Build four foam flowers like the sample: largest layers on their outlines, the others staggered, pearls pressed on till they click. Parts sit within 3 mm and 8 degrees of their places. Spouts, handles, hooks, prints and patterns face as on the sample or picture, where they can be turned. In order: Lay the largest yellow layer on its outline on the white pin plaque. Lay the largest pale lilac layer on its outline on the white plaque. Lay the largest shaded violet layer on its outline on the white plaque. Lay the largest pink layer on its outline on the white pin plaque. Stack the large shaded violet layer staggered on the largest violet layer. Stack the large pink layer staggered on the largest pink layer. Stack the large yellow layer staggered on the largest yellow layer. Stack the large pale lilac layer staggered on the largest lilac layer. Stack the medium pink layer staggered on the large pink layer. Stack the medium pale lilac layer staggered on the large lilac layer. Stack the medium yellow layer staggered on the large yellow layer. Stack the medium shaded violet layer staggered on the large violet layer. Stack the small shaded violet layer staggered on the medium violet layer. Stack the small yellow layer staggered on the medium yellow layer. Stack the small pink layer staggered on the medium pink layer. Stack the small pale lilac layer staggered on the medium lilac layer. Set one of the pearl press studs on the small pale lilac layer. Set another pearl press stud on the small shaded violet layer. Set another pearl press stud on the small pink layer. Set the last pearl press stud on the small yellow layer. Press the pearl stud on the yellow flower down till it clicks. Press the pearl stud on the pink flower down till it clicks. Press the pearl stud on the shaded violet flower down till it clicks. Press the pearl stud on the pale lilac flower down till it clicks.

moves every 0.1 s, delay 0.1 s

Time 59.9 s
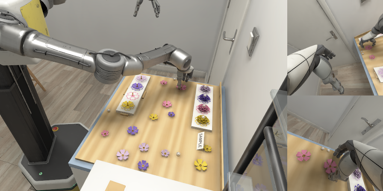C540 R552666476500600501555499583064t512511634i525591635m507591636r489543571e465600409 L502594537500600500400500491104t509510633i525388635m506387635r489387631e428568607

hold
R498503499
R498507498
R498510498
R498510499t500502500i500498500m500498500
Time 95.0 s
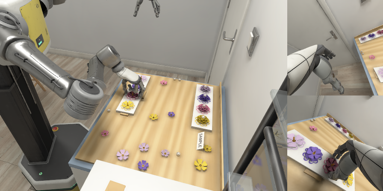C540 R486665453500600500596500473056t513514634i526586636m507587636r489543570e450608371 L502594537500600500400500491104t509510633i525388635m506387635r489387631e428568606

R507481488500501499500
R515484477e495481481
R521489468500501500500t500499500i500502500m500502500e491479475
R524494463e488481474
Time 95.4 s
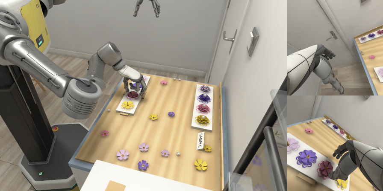C540 R490659446501600499596499473055t513515634i526586636m507586636r489543571e448601364 L502594537500600500400500491104t509510633i525388635m506387635r489387631e428568607

R526497461500501500500i500501500e486484475
R528499458e484485475
R530499455500501499500e484485477
R531499453500502499500e485487480
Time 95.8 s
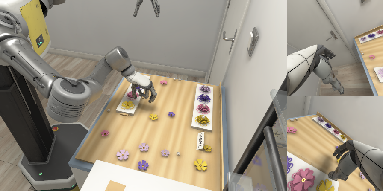C540 R502658430500600499596499472058t513514634i526588636m507588636r489543571e441594354 L502594537500600500400500491104t509510633i525388635m506387635r489387631e428568607

R531499453e486486482
R531499453
R531499453500501499500
R531499454
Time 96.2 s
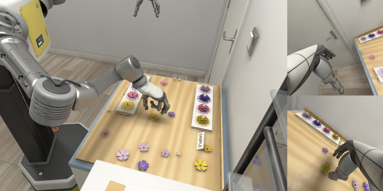C540 R513658413500600499595499470058t513514634i526588636m507588636r489543571e437590349 L502594537500600500400500491104t509510633i525388635m506387635r489387631e428568606

R531499454500502500500
R531498454e499493498
R531498454500501499500e501495500
R531498454500501499500e503497502
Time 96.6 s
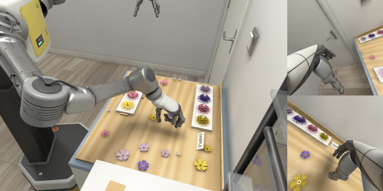C540 R528658391500600500595500468058t513514634i526588636m507588636r489543571e434586345 L502594537500600500400500491104t509510633i525388635m506387635r489387631e428568607

R531499454500502499500e506500505
R531499455e510500508
R529499457
R527501460499501499500
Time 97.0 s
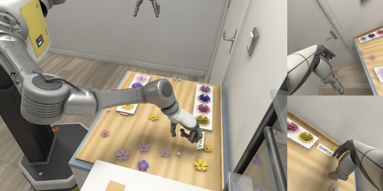C540 R540658374500600500594500467058t513514634i526588636m507588636r489543571e436585346 L502594536500600500400500491104t509510633i525388635m506387635r489387631e428568606

R524504465
R522510469499501499500
R517515476
R510518486
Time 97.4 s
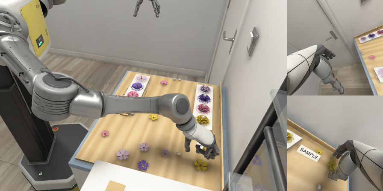C540 R550660358500600500594500466058t513514634i526588636m507588636r489543571e440587351 L502594536500600500400500491104t509510633i525388635m506387635r489387631e428569606

R503516495
hold
hold
R499499502500501500500
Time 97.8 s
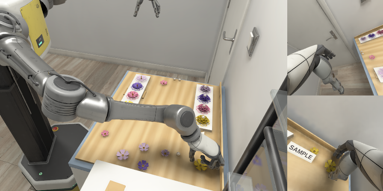C540 R554666354501600500594499466058t513514634i526588636m507588636r489543571e443591354 L502594536500600500400500491104t509510633i525388635m506387635r489387631e428568606

hold
hold
R498502501
R497506501
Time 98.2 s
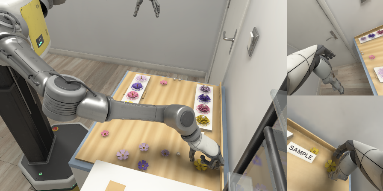C540 R554667354500600500594500465058t513514634i526588636m507588636r489543571e443592355 L502594537500600500400500491104t509510633i525388635m506387635r489387631e428568606

R497509501
R498510501t500502500i500498500m500498500
R498508501t501505500i500495500m500494500
R499504501i500495500
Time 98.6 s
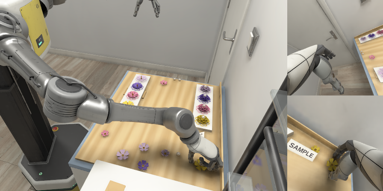C540 R553671355500600500594500465056t513515634i526586636m507587636r489543571e443594356 L502594536500600500400500491104t509510633i525388635m506387635r489387631e428569606

Rt501505500i500495500m500494500
R498501501i500495500m500494500
Rt501505500i500494500m500494500
Ri500494500m500494500
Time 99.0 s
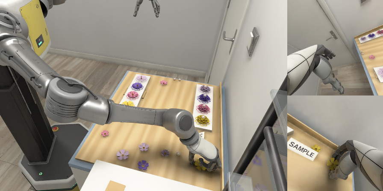C540 R553671355501600500594499465046t513518635i526580636m507581636r489543571e443595356 L502594537500600500400500491104t509510633i525388635m506387635r489387631e428569606

Rt500501499i500500499m500493499
Rm500493499
R498500501t500503499i499498499m500498499
R497492501t500504500r500500499
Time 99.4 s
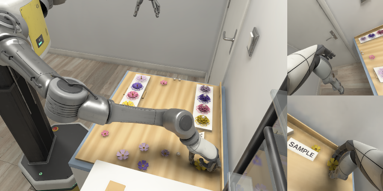C540 R554671354501600500594499465045t513518634i526579635m507578636r489543571e443595356 L502594537500600500400500491104t509510633i525388635m506387635r489387631e428569606

R496482503
R490471509r500500498e496481490
R483469518
R475476525500499500500
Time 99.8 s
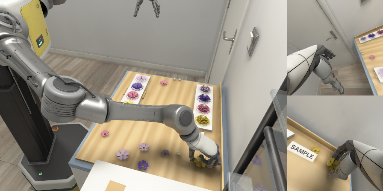C540 R551664357501600499594499465043t513518634i525578635m507578635r489543570e440588351 L502594536500600500400500491104t509510633i525388635m506387635r489387631e428568607

R471485531
R467493535
R465498537
R462499540501499500500
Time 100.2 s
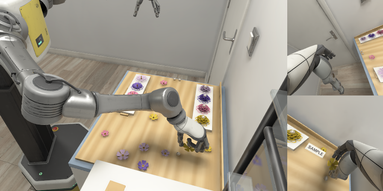C540 R539658369501600499594498466043t513519634i525577635m507578635r489543569e433585344 L502594537500600500400500491104t509510633i525388635m506387635r489387631e428568607

R460499543501498501500e492497493
R459499544
R459500544500499501500
R459500544500499501500
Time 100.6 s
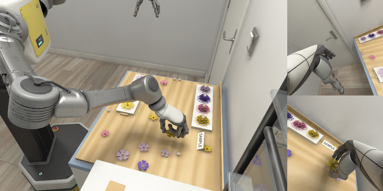C540 R524658386502600500594498467043t513519634i525577635m507578635r489543569e429585341 L502594536500600500400500491104t509510633i525388635m506387635r489387631e428569606

R459500544
R460500544500499501500e505508505
R459500544500498501500e507509507
R459500544e509512509
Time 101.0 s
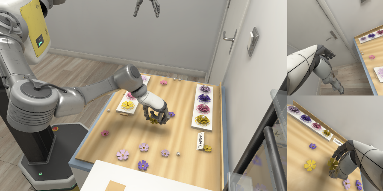C540 R510658401502600499595498468042t513519634i525577635m507578635r489543569e429587342 L502594537500600500400500491104t509510633i525388635m506387635r489387631e428568606

R459500543e512514512
R462500542500499501500e514517515
R465500539e515517517
R466501536500499501500e515518518
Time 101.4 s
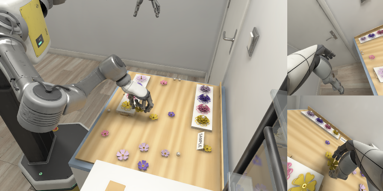C540 R492658421502600499595498470042t513519634i525577635m507578635r489543569e435594347 L502594537500600500400500491104t509510633i525388635m506387635r489387631e428568606

R470500532e514517518
R477502525e511516515
R484504517500499501500e508511512
R491504508
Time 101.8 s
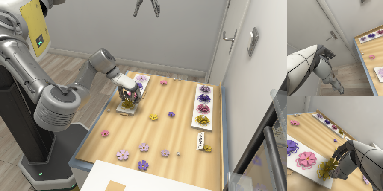C540 R481659432501600499596499470042t513519634i525577635m507578635r489543569e439600354 L502594537500600500400500491104t509510633i525388635m506387635r489387631e428568606

hold
hold
hold
R499500500
R499502500500499500500
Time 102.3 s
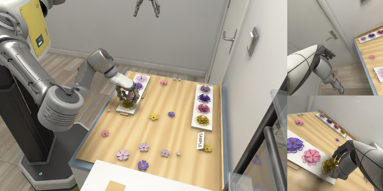C540 R480660434501600499596499471042t513519634i525577635m507578635r489543569e439601354 L502594537500600500400500491104t509510633i525388635m506387635r489387631e428568606

R499504500
R499506500
R499508500
R499510500t499502500i500499500
